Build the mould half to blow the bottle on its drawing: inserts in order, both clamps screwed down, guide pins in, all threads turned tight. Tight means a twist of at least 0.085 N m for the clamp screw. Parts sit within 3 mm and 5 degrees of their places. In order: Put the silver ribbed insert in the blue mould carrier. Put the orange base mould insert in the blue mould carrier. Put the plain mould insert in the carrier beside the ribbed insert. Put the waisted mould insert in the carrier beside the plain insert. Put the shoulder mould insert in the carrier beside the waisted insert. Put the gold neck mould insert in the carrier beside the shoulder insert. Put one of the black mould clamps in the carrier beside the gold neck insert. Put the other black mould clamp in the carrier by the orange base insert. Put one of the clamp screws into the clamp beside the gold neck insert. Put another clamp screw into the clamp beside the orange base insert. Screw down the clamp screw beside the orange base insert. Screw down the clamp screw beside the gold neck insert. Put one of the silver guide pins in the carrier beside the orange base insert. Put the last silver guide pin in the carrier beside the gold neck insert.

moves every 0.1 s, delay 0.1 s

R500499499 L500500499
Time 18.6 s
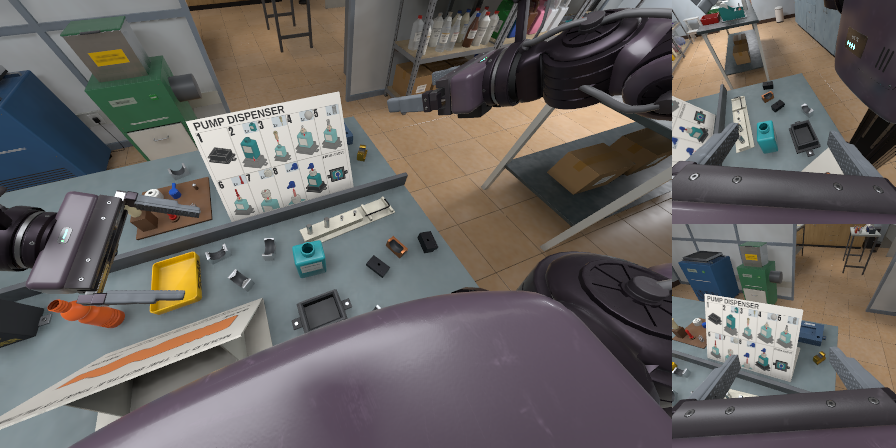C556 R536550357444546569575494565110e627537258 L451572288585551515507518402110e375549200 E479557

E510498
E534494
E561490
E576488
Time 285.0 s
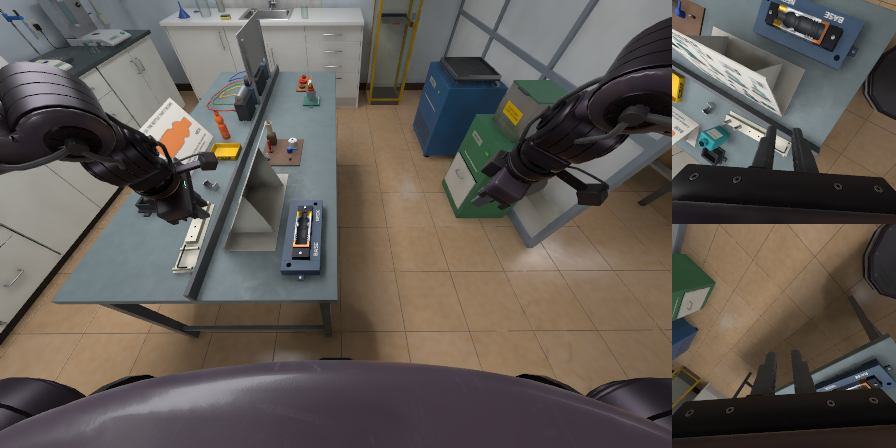C553 R579589336504594534436529429018e624526260 L426598336495594534533534412019e375528261 E500553

B507529505
B508535506
B509540506
B510545507
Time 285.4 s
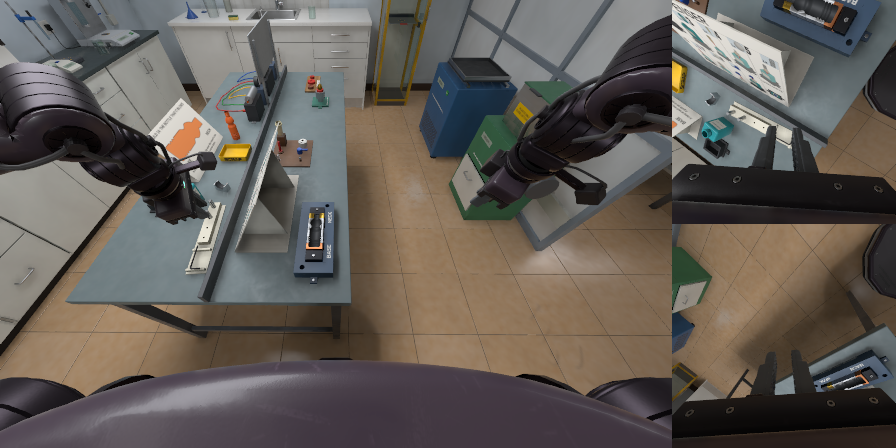C553 R579589336505594534436529429018e623526260 L425599336495594534533533412019e374529260 E500553

B511550508
B512554509
B513558509
B513560510
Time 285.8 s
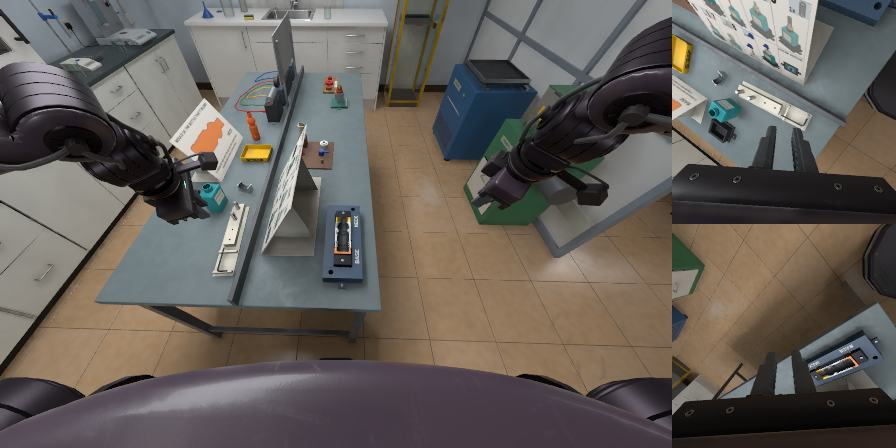C553 R579589336504594534436529429018e622526260 L426598336495594534533534412019e373528261 E500553

B514562510
B514563510
B514563510
B513562510
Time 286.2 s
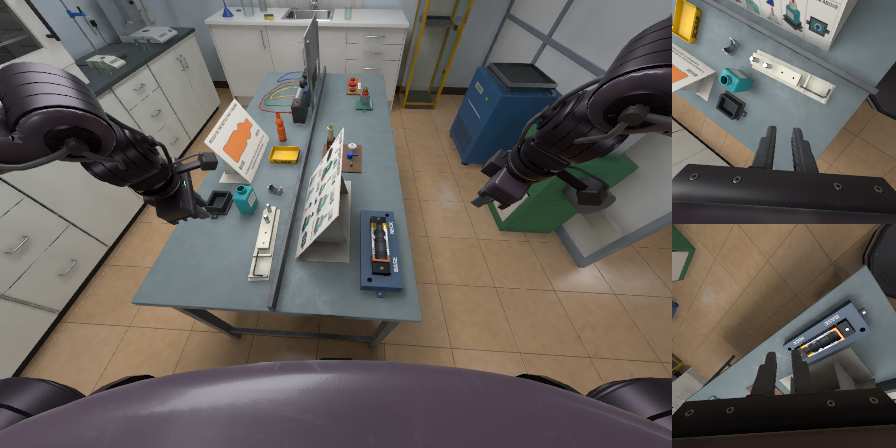C553 R579589335505594534436529429018e623526260 L426599335495594534533533412019e374528260 E500553

B513561510
B513559509
B513555509
B512551508
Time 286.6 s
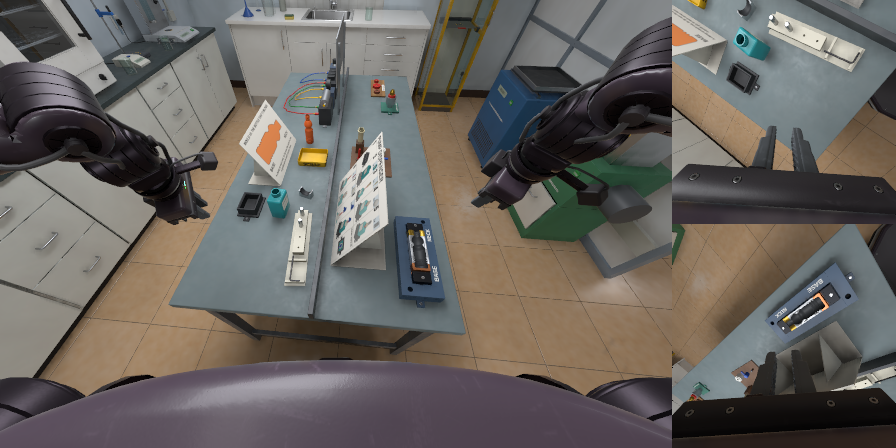C553 R580588335505594534436529429018e624526260 L426599335496594534533533412019e375528261 E500553

B511547508
B509542507
B508536506
B506530504
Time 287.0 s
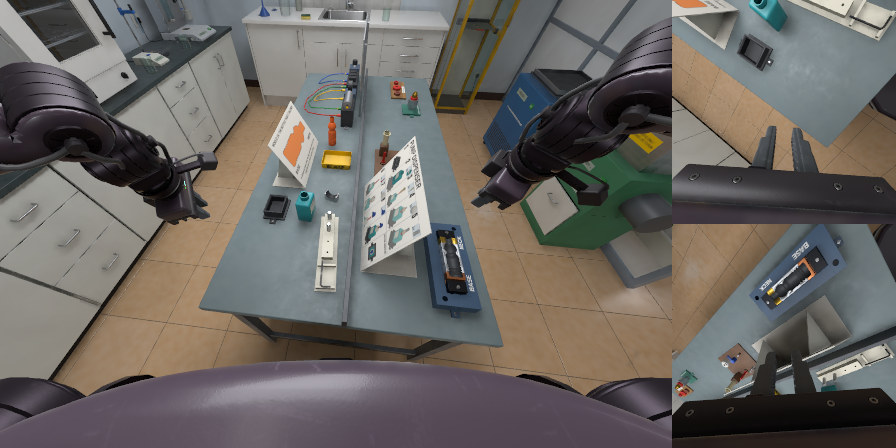C553 R580589335505594534436529429018e625526259 L426599335496594534533533412019e376528260 E500553

B505523503
B504516503
B502509502
hold
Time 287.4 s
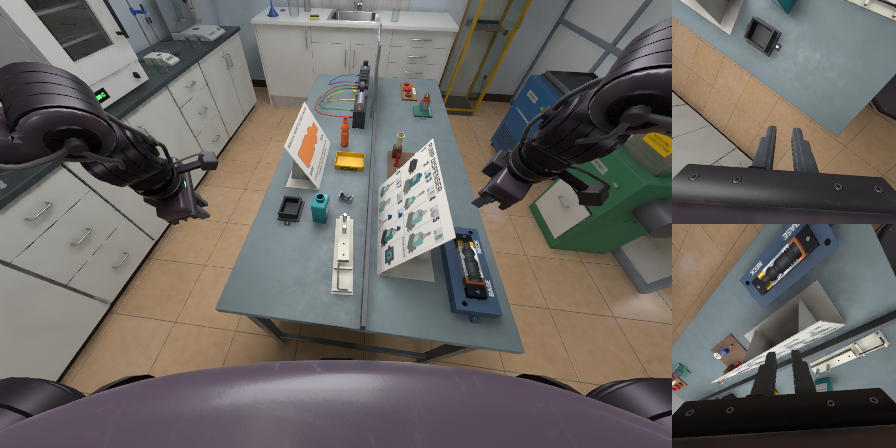C553 R580588335505594534436529429018e627526259 L427599335496594534533533412019e378528260 E500553

hold
hold
hold
hold
